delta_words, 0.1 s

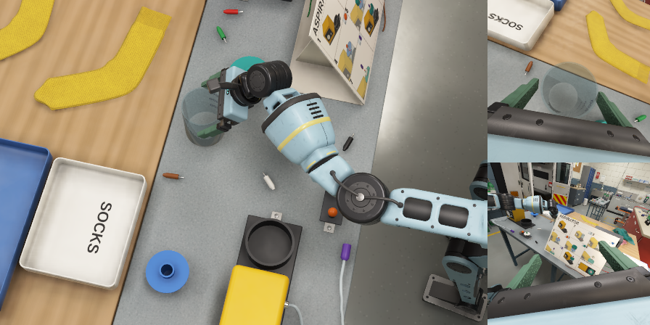R 572 1264 1024, -92 29 -26, -36 -39 85, 110. L -95 1528 727, -66 75 4, 5 -1 100, 110. Base. Camera 1638, -1 93 37, 100 1 0

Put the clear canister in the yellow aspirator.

R right 0 L left 8 down 12 away 1 tipaway 0 B500500500
